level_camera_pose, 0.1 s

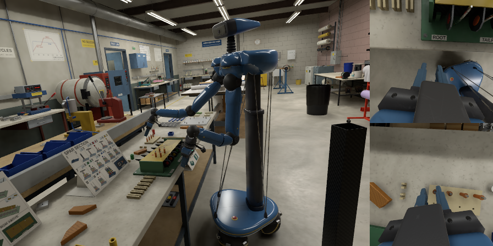R -402 565 1897, -46 89 0, -1 0 100, 25. L -55 575 1234, -31 94 14, 40 0 91, 26. Base. Camera 1434, -2 25 97, 100 9 0
R400641724454589500499500600025 L486644558469594514540500591026 B500500500

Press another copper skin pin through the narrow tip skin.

R399642726453588500499499600025
